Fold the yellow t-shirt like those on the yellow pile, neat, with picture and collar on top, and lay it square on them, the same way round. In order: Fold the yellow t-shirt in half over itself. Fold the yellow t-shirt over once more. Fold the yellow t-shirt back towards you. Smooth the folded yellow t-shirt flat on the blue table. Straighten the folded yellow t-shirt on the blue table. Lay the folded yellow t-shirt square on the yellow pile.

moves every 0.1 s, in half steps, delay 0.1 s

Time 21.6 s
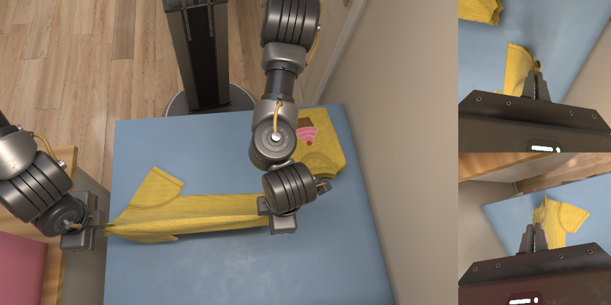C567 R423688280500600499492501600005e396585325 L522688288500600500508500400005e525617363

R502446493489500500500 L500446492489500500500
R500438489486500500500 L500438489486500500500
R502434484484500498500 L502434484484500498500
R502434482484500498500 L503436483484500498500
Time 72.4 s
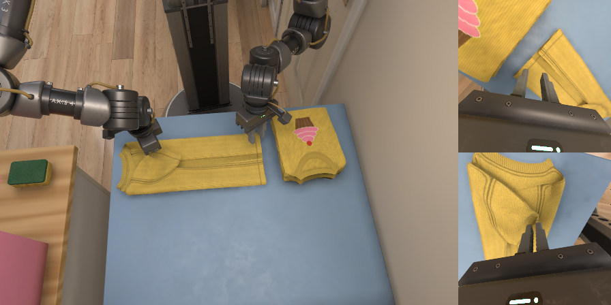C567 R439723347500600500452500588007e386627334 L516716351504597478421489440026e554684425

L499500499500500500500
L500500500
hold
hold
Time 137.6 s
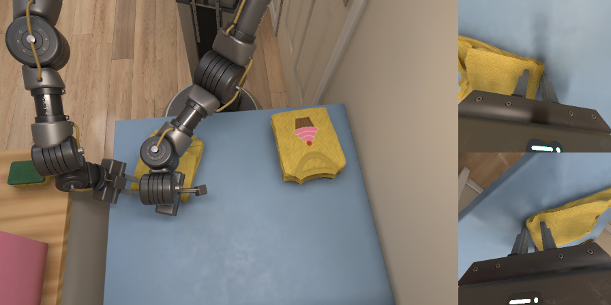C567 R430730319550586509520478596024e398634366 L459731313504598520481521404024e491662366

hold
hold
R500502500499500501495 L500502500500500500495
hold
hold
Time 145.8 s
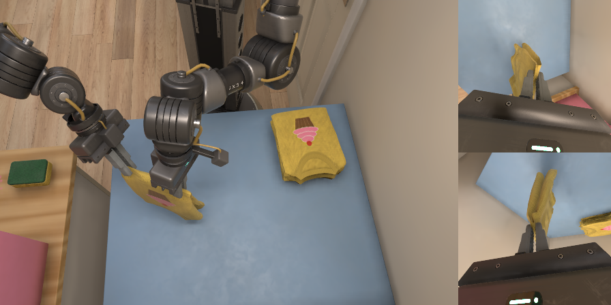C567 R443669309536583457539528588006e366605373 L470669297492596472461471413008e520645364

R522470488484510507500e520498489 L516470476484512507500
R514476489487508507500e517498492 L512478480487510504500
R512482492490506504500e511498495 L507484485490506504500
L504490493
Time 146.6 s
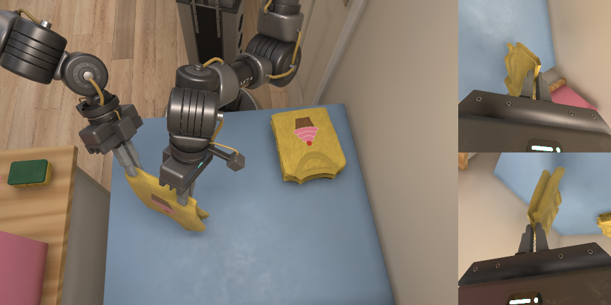C567 R448661305527578444544542579006e371604370 L474662291484590461456458421008e520647366

hold
hold
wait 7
B500500507
B500500518
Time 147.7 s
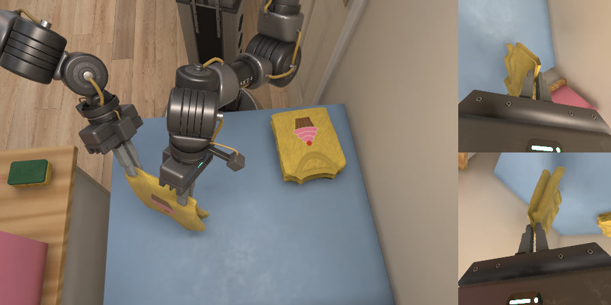C567 R448661305527578444544542579006e371604370 L474662291484590461456458421008e520647366

B500500533
R506500500 L507500499 B500500545
B500500556
R506500500 B500500565
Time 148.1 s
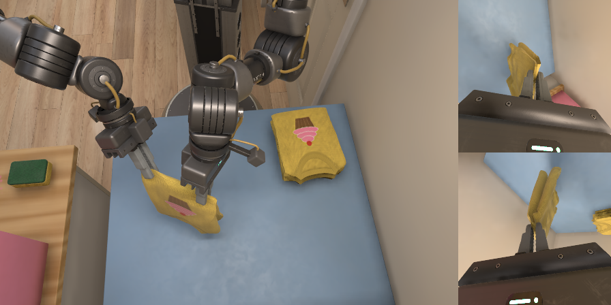C567 R459661304532578446538542583006e377604362 L487662291487591459462458418008e527647370

B500500572
L501498501 B500500577
B500500581
B500500579
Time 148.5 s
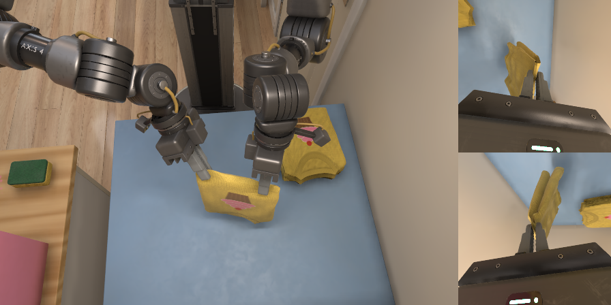C567 R490661304542578454520542589006e397604345 L519662298496591458479458412008e542647383

R501498501 L501500501 B500500579
B500500575
B500500568
B500500557
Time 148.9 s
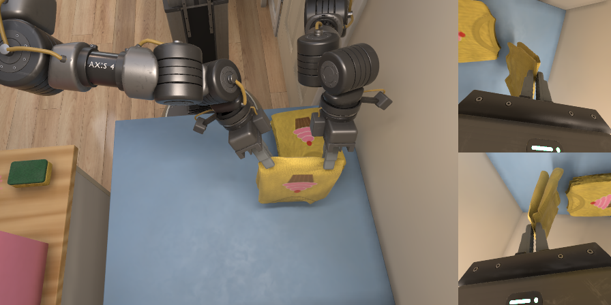C567 R522661312551578464500542591006e423604331 L552662312505591458500458409007e555647400

L497498500 B500500547
R496500498 L496498498 B500500535
B500500522
R496500498 L496500498
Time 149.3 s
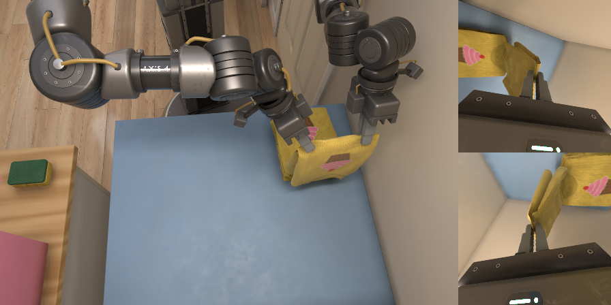C567 R541661320556578472487542590006e440604325 L570662325511590459513458410007e561647412

R494500500 L494500497
hold
hold
R500498500
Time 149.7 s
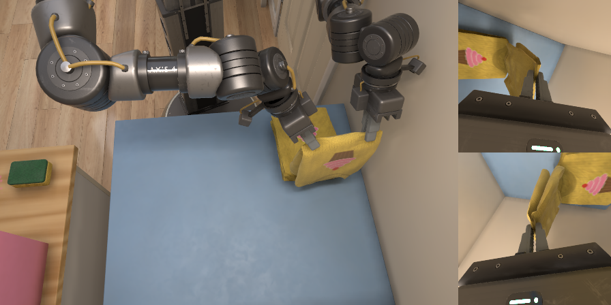C567 R542661321556578472486542590006e441604324 L572662325512590459514458410007e561647413

hold
hold
hold
hold
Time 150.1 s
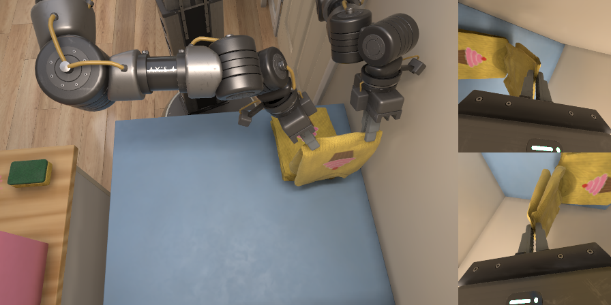C567 R542661321556578472486542590006e441604324 L572662325512590459514458410007e562647413

hold
hold
hold
hold
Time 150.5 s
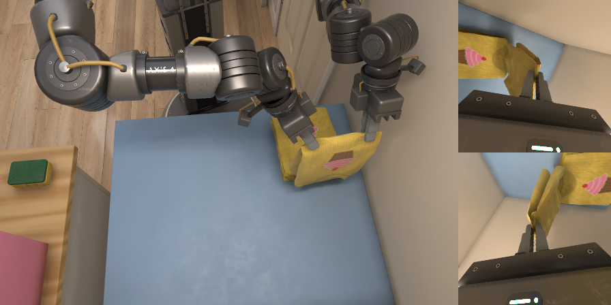C567 R542661321556578472486542590006e441604324 L571662325512590459514458410007e562647413

hold
hold
hold
hold
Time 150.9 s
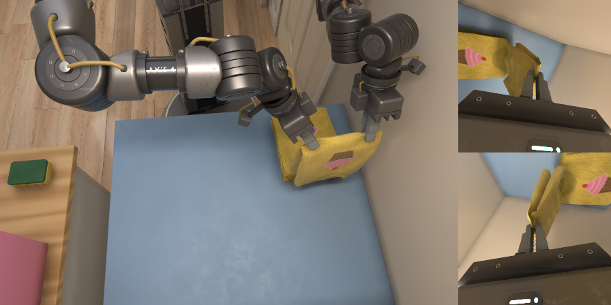C567 R542661321556578472486542590006e441604324 L571662325512590459514458410007e562647413

hold
hold
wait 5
Le484508507
Le474512508
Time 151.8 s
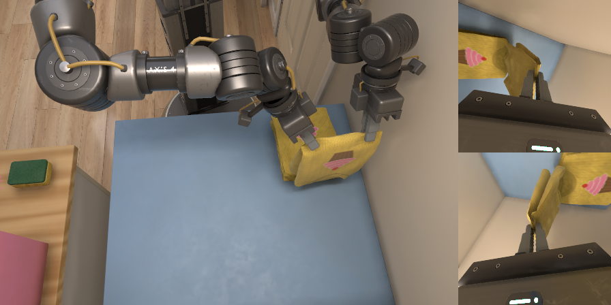C567 R542661321556578472486542590006e441604324 L572662325512590459514458410007e562647413

Le472512508
Le476508507
Le476506504
Le476504501
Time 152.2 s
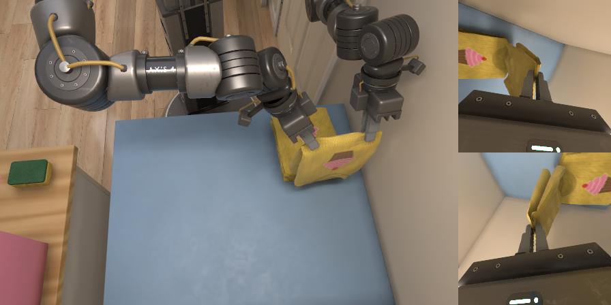C567 R542661321556578472486542590006e441604324 L571662325512591459514458410007e555649415

R500502497 L502502496
R502506490 L502506493
R502510484 L503510486500498500500
R502512479499498499500 L505512482
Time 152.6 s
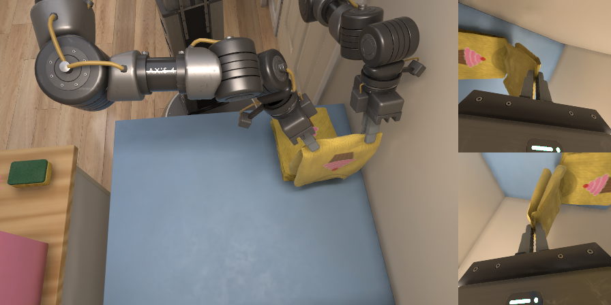C567 R542662320556578472486542590006e441604324 L572662325512590459514458410007e553649415

R503514477 L503514477500498500500
R503518475500498500500 L503518477
R505522479 L503522477
R505526482 L505526482
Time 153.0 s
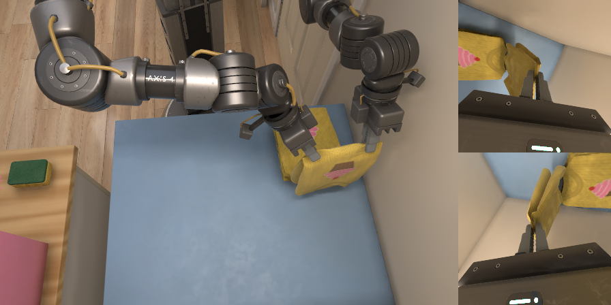C567 R543665315557578473485542589006e440605324 L572666320512591459515458410007e553648412

R503532486 L503530486
R500534489497500500500 L502534490497498500500
R499532496496500498500 L500534494496498498500
R499526501496500498500 L500528503496500498500
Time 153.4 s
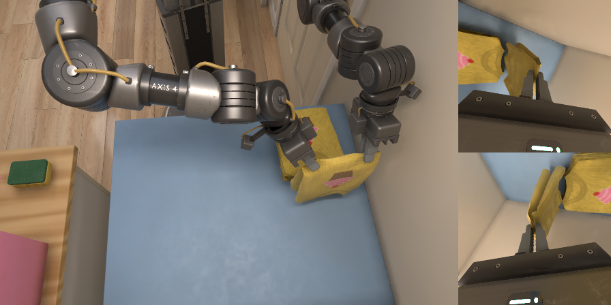C567 R543671312557578472485543589006e441607326 L573672317512590459516457411007e552648412

R497520517494500500500 L497520517494500500500
R495516530493500498500 L495514530493500498500
R493510539493500498500 L492510538493500498500
R492506538493500498500 L495506538493500498500
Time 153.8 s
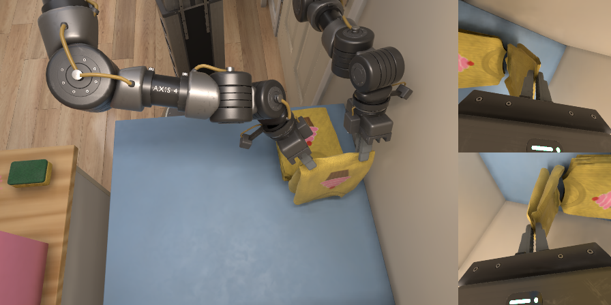C567 R543676316557576469485546587006e440611327 L572676321513588455515454413007e550651417

R493502537e496506501 L493504537
R492504535496500498500 L493504537496500498500
R494502534496500498500 L492502535496500498500
R492504535494500500500 L492502535496500498500
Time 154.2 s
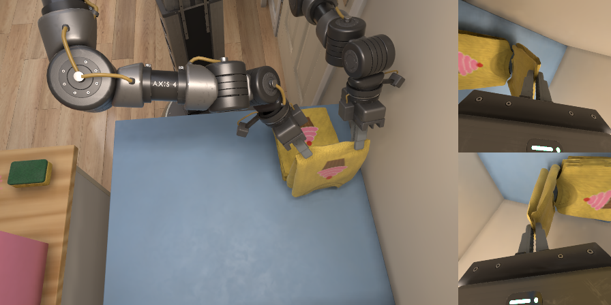C567 R542676323558574467486549586006e439613328 L571677328514587452514450414007e549655425

R493502537 L494502534494500500500
R493504537494498500500 L495504535494500500500
R495506535 L495508535494500500500
R494508534493500498500 L495508535496498498500
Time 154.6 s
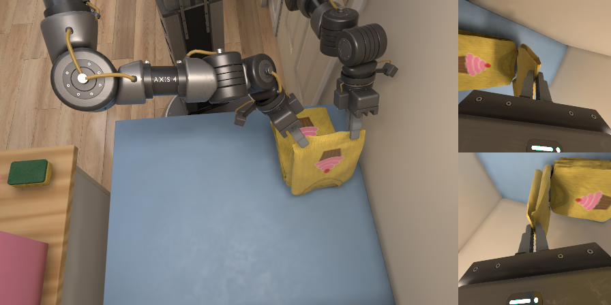C567 R540677330558573465485552584006e438616330 L570678335514585449514447416007e547657433

R495508535493500498500 L494510534494498497500
R492512535493500498500 L494510534493500498500
R494512534493500498500e506504506 L494512534493500498500
R492512532e508502506 L494512534494500500500
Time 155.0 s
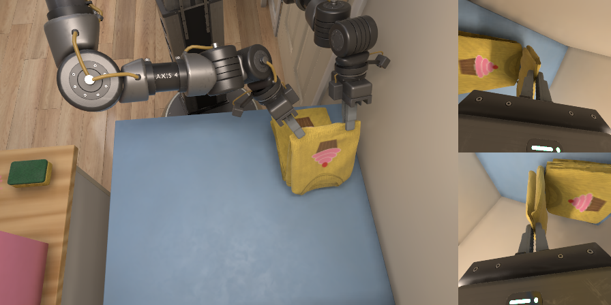C567 R539679337559571461486556582006e438618331 L569680342515583446514444418007e545659442

R494512531494500500500 L495514532493500498500e478506543
R495514532493500498500 L494516531e471506542
R495518532493500498500 L496516531493500498500e474504542
R495516530493500498500 L495516530e467500537
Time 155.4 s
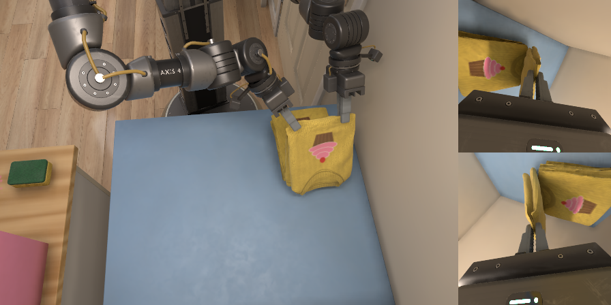C567 R538682343559569458487560579006e440619332 L568682348515581443514441421007e539661450

R494516525 L495518527494500500500
R497514523496500498500 L494514522496500498500
R497512517497500500500 L497512517496500498500
R498510513497500500500 L498510513
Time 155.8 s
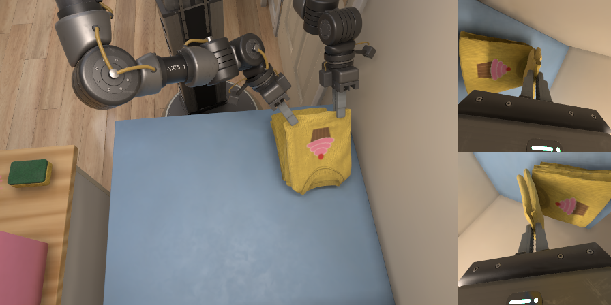C567 R537685348560567456487562577006e444619334 L567686353516578440513438423007e532660458

R498506507
L498502504
hold
hold
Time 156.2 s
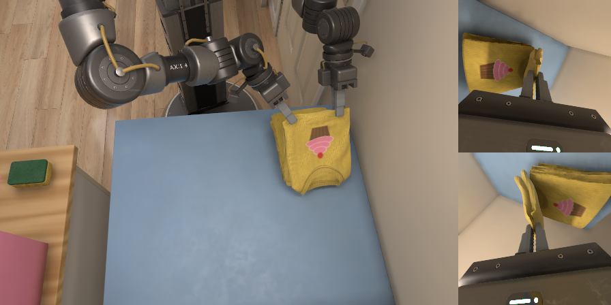C567 R537686349560567455487563577006e445618334 L567687354516578439513437423007e531660459

L500500500
hold
hold
hold
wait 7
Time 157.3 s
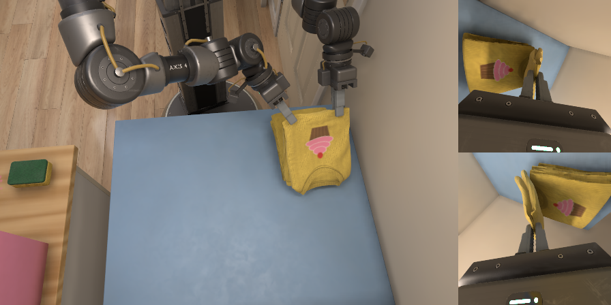C567 R537686349560567456487563577006e445619334 L567687354516578439513437423007e531660459

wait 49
R500502506497500500500 L500502503497500500500
R498506510 L500506508
R498510516496500498500 L498510516496500498500
R497514517496500498500 L497512520496500498500
R497516523493500498500 L497518523493500498500
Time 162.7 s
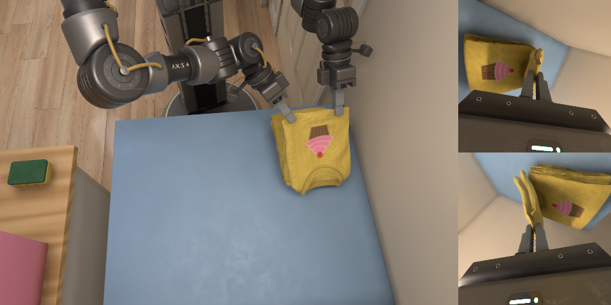C567 R537687351560566454487564576006e447618334 L567688356516577438513436424007e529660461

R495520524492500500500 L497522523492500500500
R495524527492500500500 L497524525492500500500
R497524525493500498500 L495524527493498498500e493496539
R497524525493500498500 L495524527493500498500e496494540
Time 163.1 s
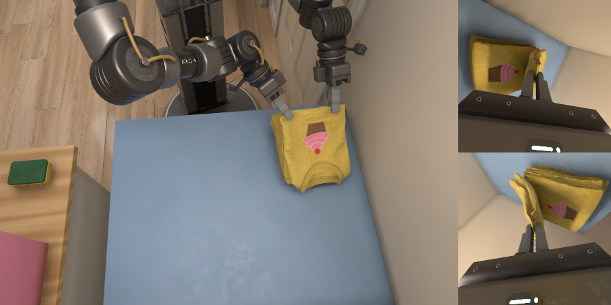C567 R536691355560563451488568573006e454617337 L566692360516574434512433427007e526659467

R495524524493500498500 L495526524493500498500e495494538
R495526524492500500500 L497524523490500498500
R495526524492500500500 L495526524492500497500
R495526524493500498500 L497526523493500498500
